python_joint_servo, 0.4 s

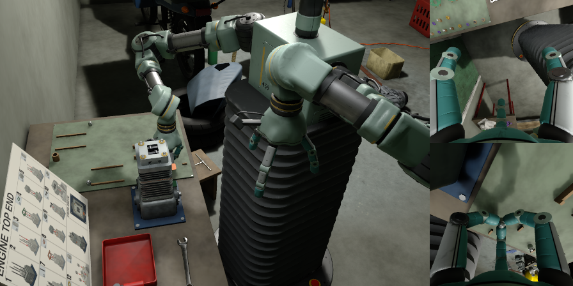R joints 70 45 -97 125 -144 97 -23, 368 -187 22, 0 0 -100, -24 -97 0, 8, tips 0 -12 131, 11 6 131, -11 6 131. L joints 126 63 -91 123 -109 135 -76, 339 301 386, 0 0 -100, 0 -100 0, 142, tips 0 82 147, 71 -41 147, -71 -41 147. Torso joints 379. Base. Camera 790 778 971, -41 -66 -63, -86 51 3
right.servo_j([1.215, 0.783, -1.696, 2.174, -2.517, 1.695, -0.399])
right.gripper.move(0.008)
right.move_thumb(0.000, -0.012, 0.131)
right.move_index(0.011, 0.006, 0.131)
right.move_middle(-0.011, 0.006, 0.131)
left.servo_j([2.202, 1.092, -1.591, 2.140, -1.899, 2.353, -1.321])
left.gripper.move(0.142)
left.move_thumb(0.000, 0.082, 0.147)
left.move_index(0.071, -0.041, 0.147)
left.move_middle(-0.071, -0.041, 0.147)
torso.move(0.379)
base.move(0.000, 0.000, 0.000)

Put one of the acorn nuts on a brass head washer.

right.servo_j([1.499, 0.806, -1.628, 2.223, -2.265, 1.842, -0.650])
right.gripper.move(0.000)
right.move_thumb(0.000, -0.006, 0.128)
right.move_index(0.001, 0.001, 0.125)
right.move_middle(-0.001, 0.001, 0.125)
